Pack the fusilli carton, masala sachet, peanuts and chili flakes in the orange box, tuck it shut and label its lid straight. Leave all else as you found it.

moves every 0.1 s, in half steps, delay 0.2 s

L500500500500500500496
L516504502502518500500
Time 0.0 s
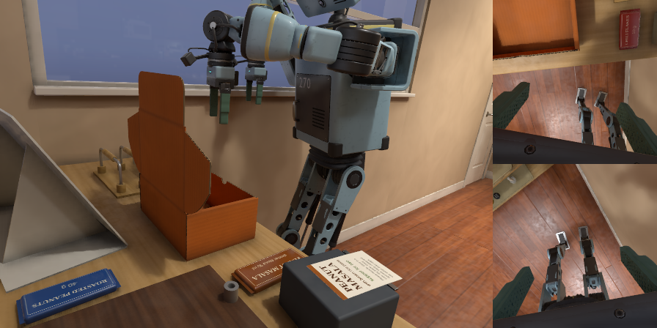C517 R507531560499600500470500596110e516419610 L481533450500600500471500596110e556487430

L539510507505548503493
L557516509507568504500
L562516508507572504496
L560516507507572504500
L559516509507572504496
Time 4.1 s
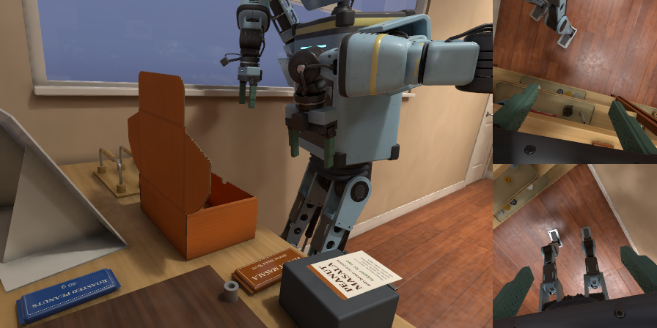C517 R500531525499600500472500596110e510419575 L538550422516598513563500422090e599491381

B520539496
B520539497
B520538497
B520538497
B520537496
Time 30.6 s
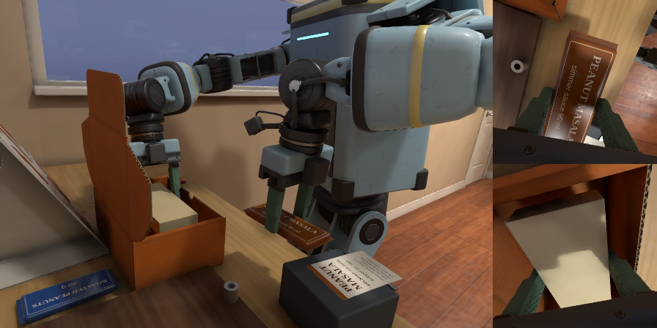C517 R458569392518595475579501561073e477506476 L517560361494600506575501566056e583492315

R516508522
R523498534500502500500
R525496543
R530498548
R530500548
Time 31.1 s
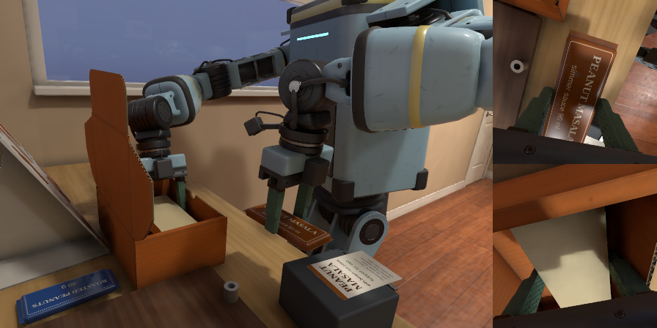C517 R461577396518595475580501560073e474510482 L517560362494600506575501566056e583492315

R530498548500502498500
R532498548
R532498548
R529500545500500500500e488494546
R521500533
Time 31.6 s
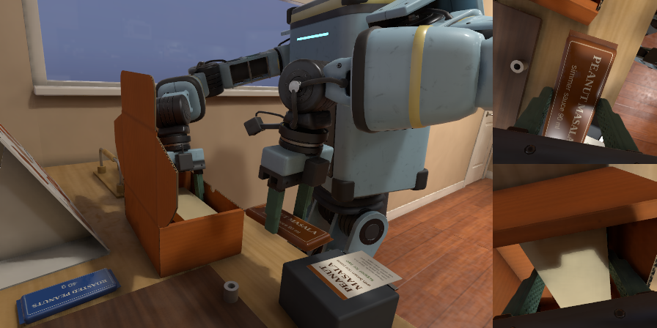C517 R469577409518595475581501559073e468511498 L517560361494600506575501566056e583492315

R512498521
R509500516
R508502510
R500512490
R492522472
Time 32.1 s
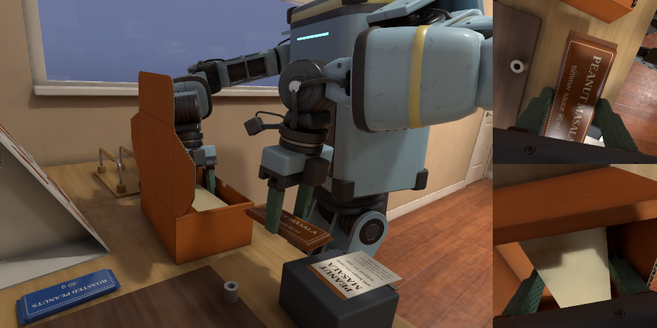C517 R474577417518595475581501559073e466510507 L517560361494600506575501566056e583492315

R491516475
hold
hold
hold
R500500500
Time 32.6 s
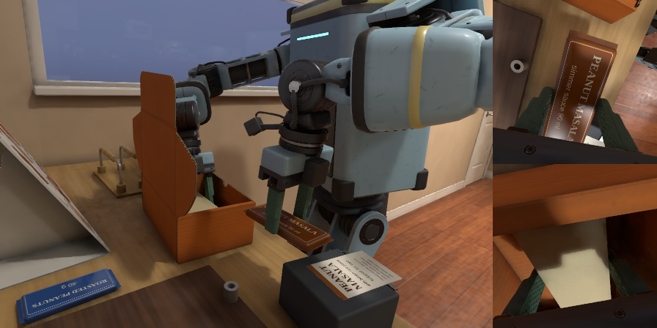C517 R473580414518595475581500559073e467512503 L517560361494600506575500566056e583492315

hold
R501504496500502500500
R500512490500506500500
R499518485500510500500
R500518484500510500500
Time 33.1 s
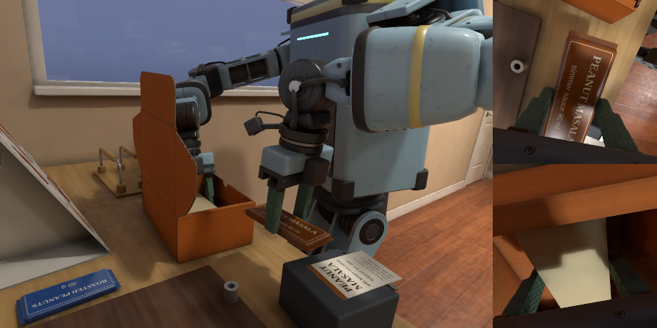C517 R473580413517595475581501559073e467512503 L517560361494600506575501566056e583492315

R501514488500508500500
hold
R500504500500502500516
hold
hold
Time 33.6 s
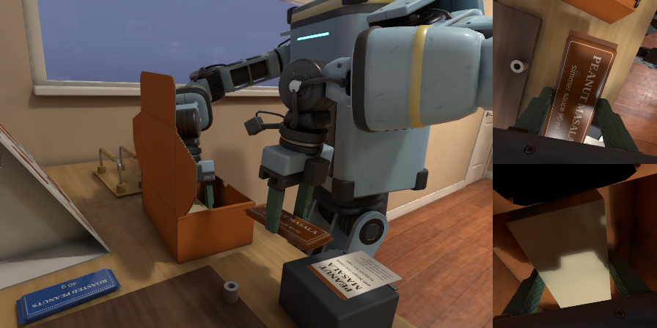C517 R473584410516595474585501553074e469514500 L517560362494600506575501566056e583492315

hold
R500476500500494502500
R500434500501484504500e485458501
R497406503501476504500e481442502
R496404509501474504500e485442505
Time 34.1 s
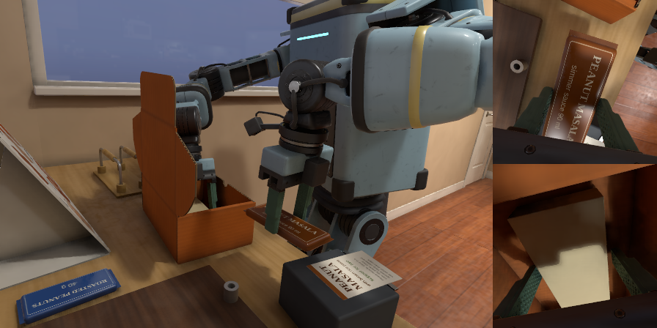C517 R474580410515595474583501555089e469514500 L517560362494600506575501566056e583492315

R491414521501470504491
R484428535503464507500
R476446552502456509500
R466460568502448511500
R461474582504444511500
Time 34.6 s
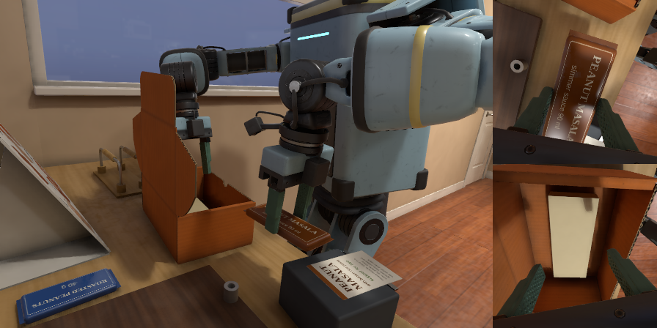C517 R471558416516597480564505577080e464500503 L517560361494600506575500566056e583492315

R458488589504444511500e490478561
R458502589504444511500
R458516587503444513500
R458530585503442513500
R461544582504442511500
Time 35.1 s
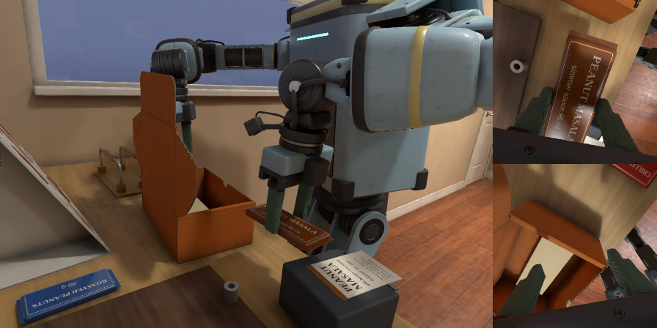C517 R460554439513599491516507598080e462494518 L517560362494600506575501566056e583492315

R462552580504442511500
R462558578503444513500e509510551
R463562576503444513500e509510549
R460562577504442511500e512514548
R470550559502456509500e510514537
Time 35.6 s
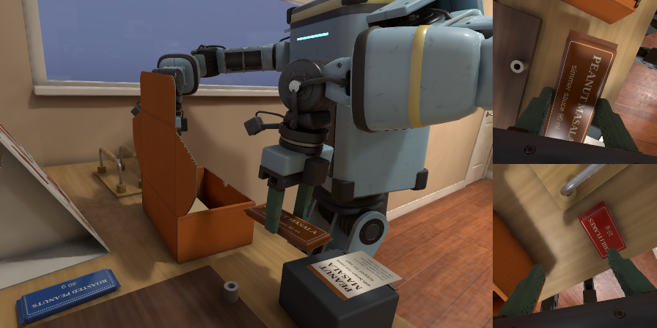C517 R450567460504600498463503593080e463497534 L517560362494600506575501566056e583492315

R485522529501478504500
hold
hold
R500500498
hold
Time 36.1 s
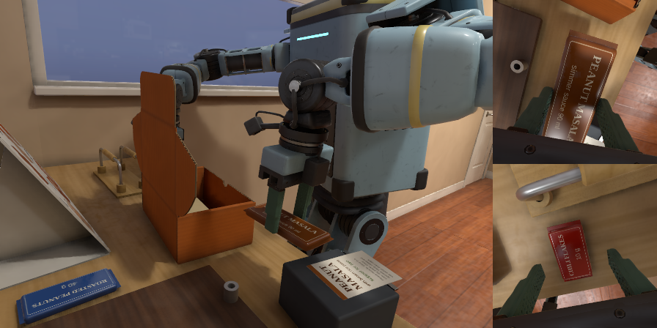C517 R445575470500600500441500580080e465499541 L517560362494600506575501566056e583492315

hold
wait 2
L463494527500502500500
L427488553500504500500e395536503
L409486566
L413486567500504500500
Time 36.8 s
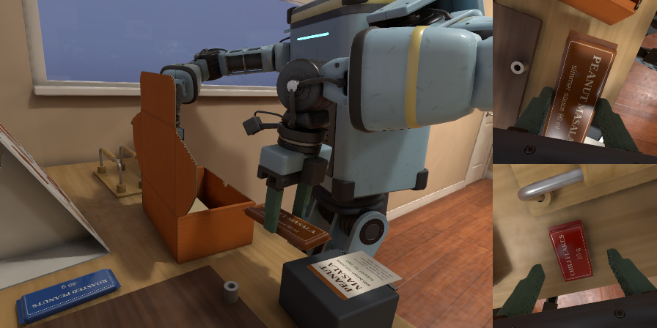C517 R445575470499600500441499581080e465499541 L514559363494600506575501566056e579494315

R502500502 L424490575500506500500
L429490580
L432492583500504502500
L435496588500504502500
L442504583500504500500e410514556
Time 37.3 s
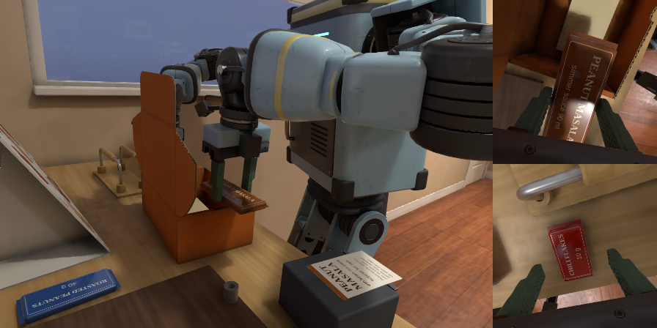C517 R445575470500600500441499581080e465499541 L492556383495600507578500562056e546503321

L450514575502504500500e425512553
L463532557
L474552541
L487570522
L494582507500502500500
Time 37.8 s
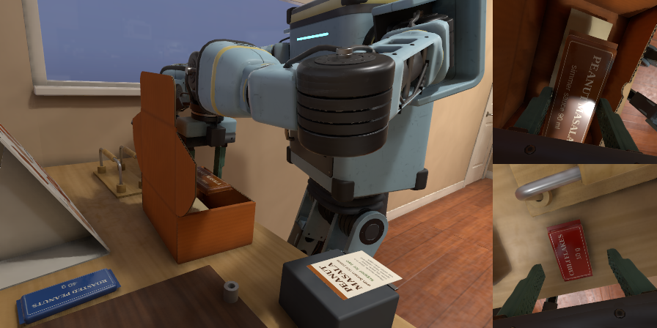C517 R445575470500600500441500581080e465499541 L478559404495600507580500560056e524508336

L500574500
L500554500
L500528500
L502510500500500500517
hold
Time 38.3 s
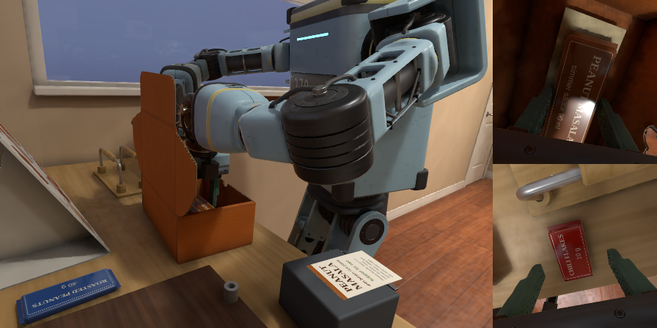C517 R445575470500600500441499581080e465499541 L476578407495600507581500559056e523517340

hold
hold
L500492500
L500452500
L501412496500500500507
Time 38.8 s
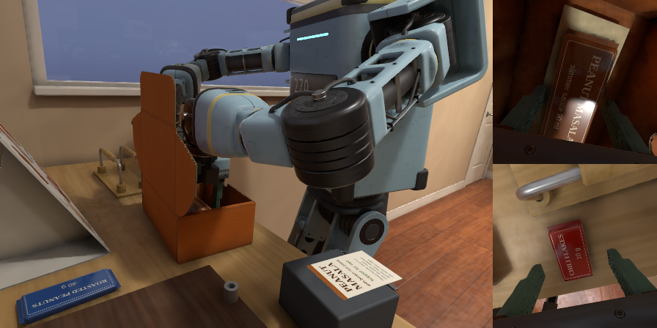C517 R445575470500600500441499581080e465499541 L476579407495600507581500559073e524518340

L507404487
L518420475496496501500e507454477
L531444452481482502500e512458474
L543466428467470503500
L555486412462466504500
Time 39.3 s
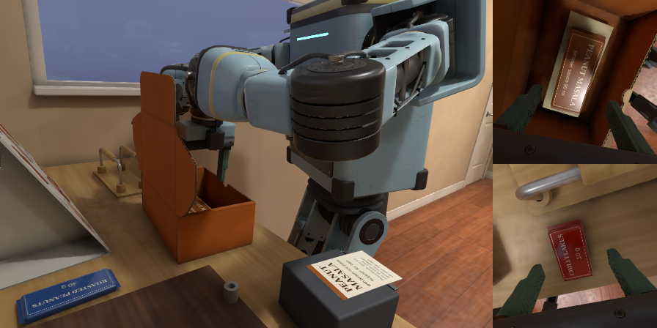C517 R445575470500600500441499581080e465499541 L478558403493600504579503561080e524509336

L559492400460464505500e534470467
L564496397460464503500e534450469
L565496400460464503500e529440472
L566494398458462503500e528438476
L565496400458462503500e527448481
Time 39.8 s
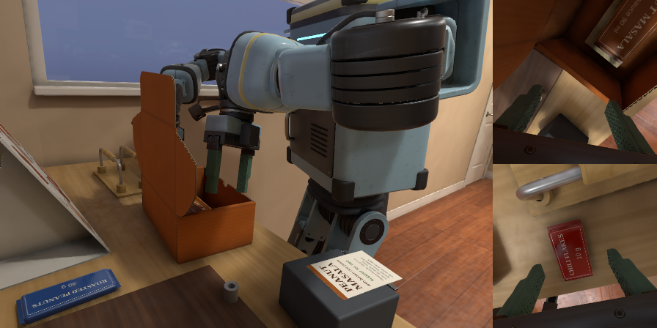C517 R445575470500600500441499581080e465499541 L492555381494596471558527577080e531499328

L554488405460464503500e526468485
L544486412466466505500e535488483
L523486425496476507500
L497484442530488513500
L470492450546496516500
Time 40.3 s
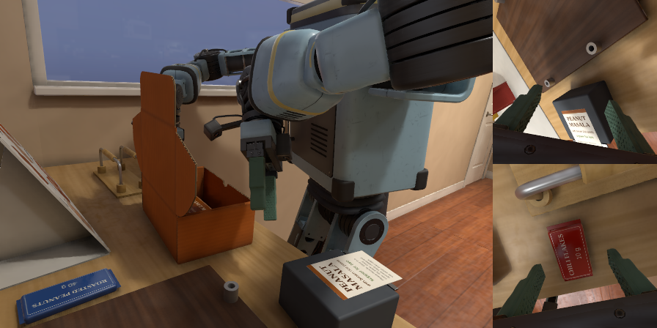C517 R445575470500600500441500581080e465499541 L507553355505579439530557577080e540489322

L449502452545500518500
L434516448541506517500
L426528445535510516500
L423536442531512515500
L418540445531512515500
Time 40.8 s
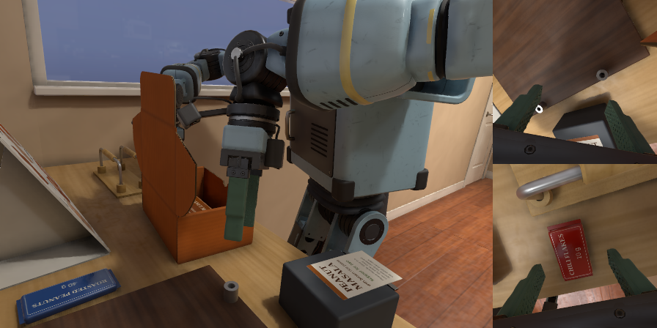C517 R445575470500600500441500581080e465499541 L497552338493596473521528594080e566487315

L415540460533510518500
L415538477529504515500e457508507
L415536495519480506500e429506513
L413532513509452498500
R500502500 L411534533504438493500
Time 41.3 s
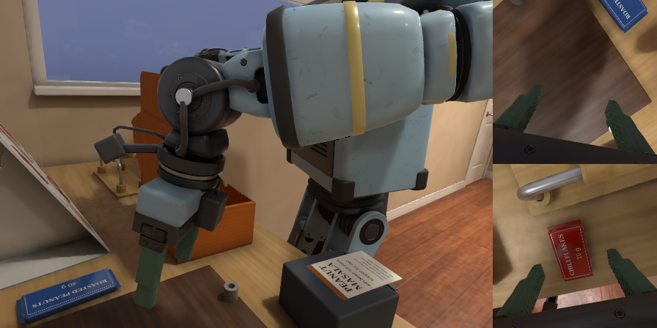C517 R445575470499600500441499581080e465499541 L477562327481598500526505596080e563489315

L410528545502436492500
L408528553502436490500
L410526556504436491493
L410524554504438493500
L411524550502442492500e398518590
